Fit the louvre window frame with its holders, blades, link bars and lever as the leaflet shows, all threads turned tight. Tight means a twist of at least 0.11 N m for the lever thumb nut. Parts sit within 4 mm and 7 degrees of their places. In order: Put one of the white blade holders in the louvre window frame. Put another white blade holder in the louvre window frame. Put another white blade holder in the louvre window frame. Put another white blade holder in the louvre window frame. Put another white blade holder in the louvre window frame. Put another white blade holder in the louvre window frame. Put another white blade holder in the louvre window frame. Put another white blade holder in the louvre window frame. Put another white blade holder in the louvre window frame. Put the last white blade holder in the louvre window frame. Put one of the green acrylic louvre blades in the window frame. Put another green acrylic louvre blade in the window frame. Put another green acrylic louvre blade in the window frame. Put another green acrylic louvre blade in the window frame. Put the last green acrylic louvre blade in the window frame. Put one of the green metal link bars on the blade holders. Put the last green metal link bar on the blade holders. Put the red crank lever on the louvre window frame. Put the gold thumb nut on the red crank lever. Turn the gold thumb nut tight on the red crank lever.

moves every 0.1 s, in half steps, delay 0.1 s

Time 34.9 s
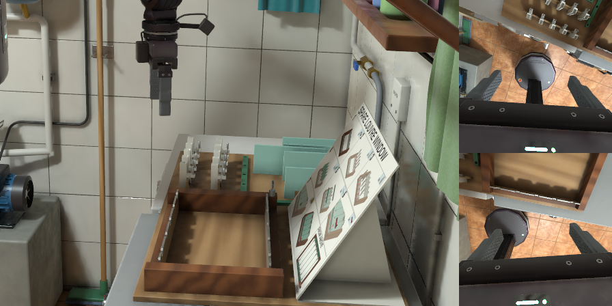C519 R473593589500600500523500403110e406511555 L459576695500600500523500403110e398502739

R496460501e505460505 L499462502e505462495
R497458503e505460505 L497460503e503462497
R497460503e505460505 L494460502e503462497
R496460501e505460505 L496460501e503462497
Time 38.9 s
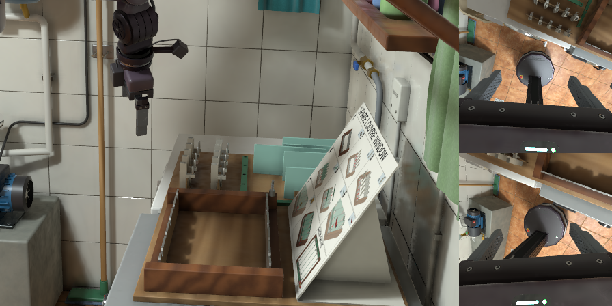C519 R458603607493589544536544417110e399532537 L459552695500600500523500403110e398476740

R481510597504464493500e565526534 L496498501
R481506588502464491500e566514538
R479504581497464490500e563510541
R478502570495464489500e562502543
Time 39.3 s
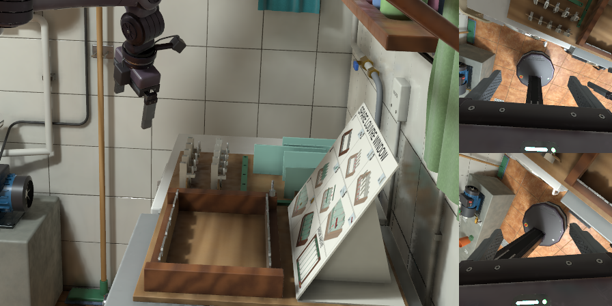C519 R454606628485589543559543431110e413537543 L459553695500600500523500403110e398477740

R479500560492464488500e560486544
R482498548490464486500e556478545
R485500537488468487500e552474546
R488500526486470487500e548468545
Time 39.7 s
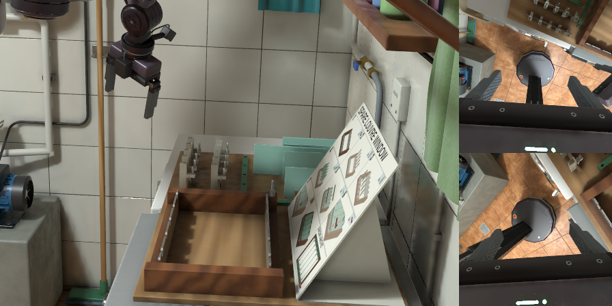C519 R451606640483593532579532448110e425535553 L459552695500600500523500403110e398477740

R492500517486472485500e538464541
R496498509486474485500e532464539
R499498504486476485500e528460540
R501500498484480486500e524460535
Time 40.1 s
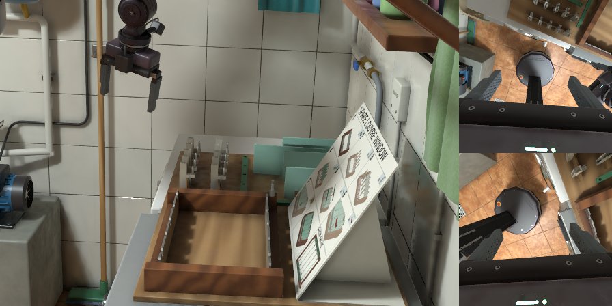C519 R450607643488598518591518464110e434527561 L459553695500600500523500403110e398476740

R505498495484482488500
R506496492487484489500e515470531
R506496492489488491500e511468524
R506494490490490492500e508470523
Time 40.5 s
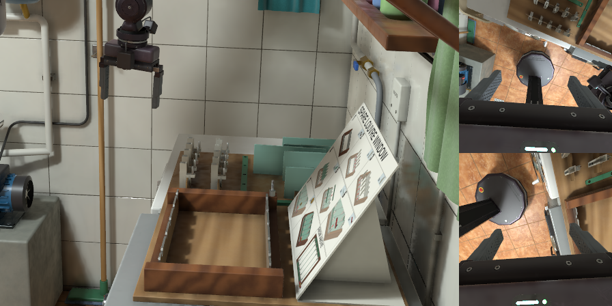C519 R452606641495600506597506475110e438520568 L459553695500600500523500403110e398477739

R504496493492492494500e507478519
R503496495495494495500
R501496498495496497500
R498498499
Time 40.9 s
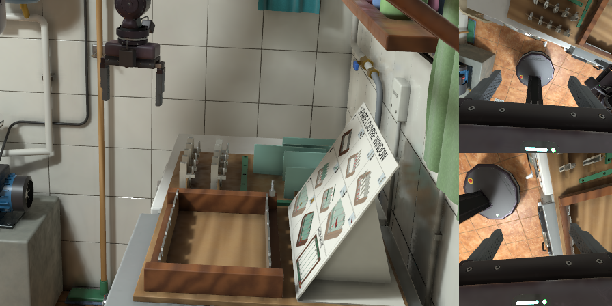C519 R453606640499600501598501480110e439515571 L459552695500600500523500403110e398476740

R496498501499500498500
hold
hold
hold
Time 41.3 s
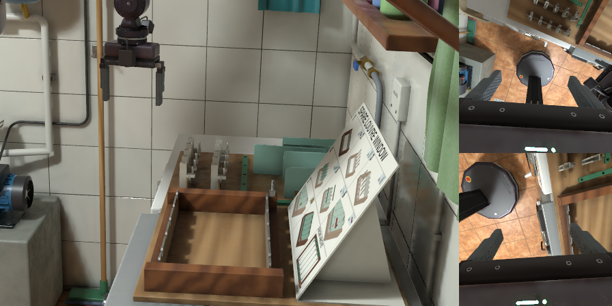C519 R453606640500600500598500481110e439515571 L459553695500600500523500403110e398476740

hold
hold
R497498503
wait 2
R496498501
B503499505
R496498501 B509497517
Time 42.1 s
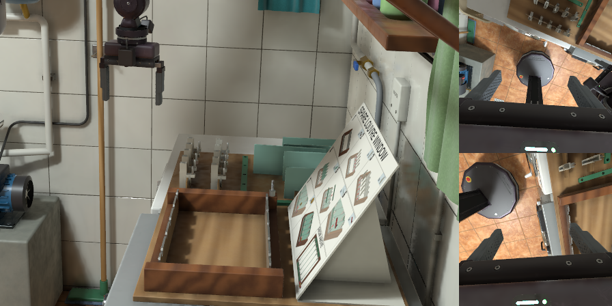C519 R453606640500600500598500481110e439515571 L459552695500600500523500403110e398476740

B517496531
B525494545
B532493556
B536492564
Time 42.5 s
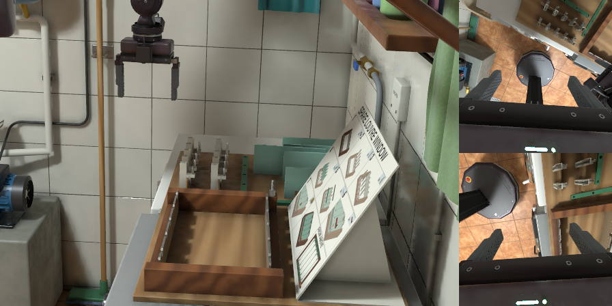C519 R463605652500600500600500492110e453515580 L463552707500600500534500406110e398477744

B539491569
B540491571
B539492570
B535492564
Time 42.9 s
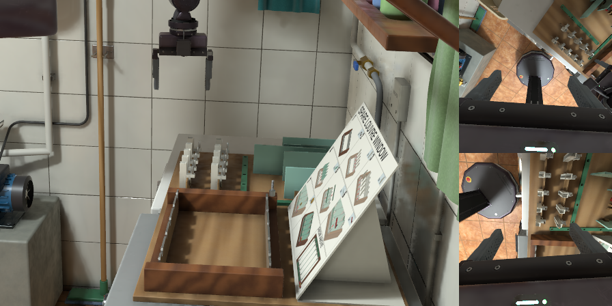C519 R480606678500600500599500513110e485515605 L469553733500600500553500415110e396477754

B531493556
B525494546
B518496533
B510497518
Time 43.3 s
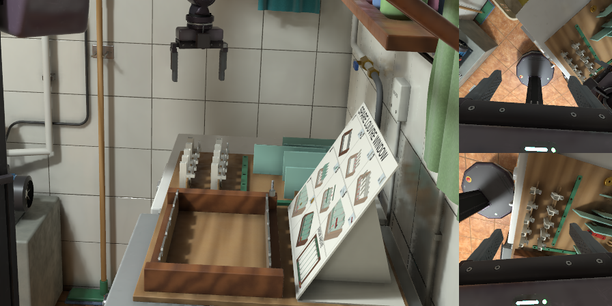C519 R488606701500600500596500529110e506514631 L468553753500600500566500425110e392476763

hold
hold
hold
hold
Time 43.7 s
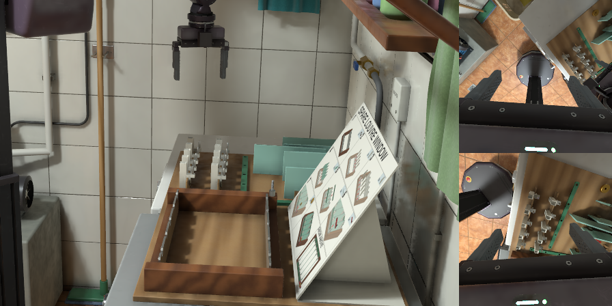C519 R488605703500600500595500531110e509514636 L467552754500600500567500426110e392476764

hold
hold
hold
hold
